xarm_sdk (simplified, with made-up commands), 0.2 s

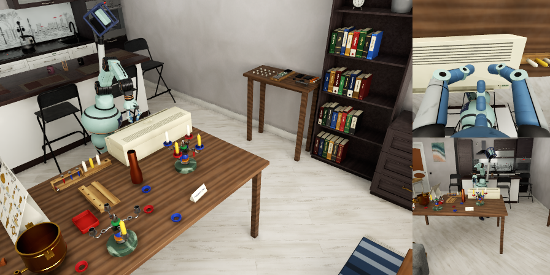R 280 -536 298, 0 -1 -100, -99 -16 0, 30, tips 0 -23 146, 20 11 146, -20 11 146. Base. Camera 713 -2386 1230, 3 85 -52, 100 -6 -6
arm.set_servo_cartesian([279.8, -535.6, 297.5, 179.9, -0.6, -80.7])
arm.set_gripper_position(179)
arm.move_thumb(0.0, -22.9, 146.4)
arm.move_index(20.0, 11.2, 146.4)
arm.move_middle(-20.1, 11.1, 146.1)
base.move(0.0, 0.0, 0.0)

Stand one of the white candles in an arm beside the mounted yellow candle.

arm.set_servo_cartesian([238.2, -553.5, 278.5, 179.9, -0.6, -79.7])
arm.set_gripper_position(177)
arm.move_thumb(0.0, -22.5, 146.3)
arm.move_index(20.1, 11.1, 146.3)
arm.move_middle(-20.2, 11.1, 146.1)
base.move(0.2, 0.1, 0.0)
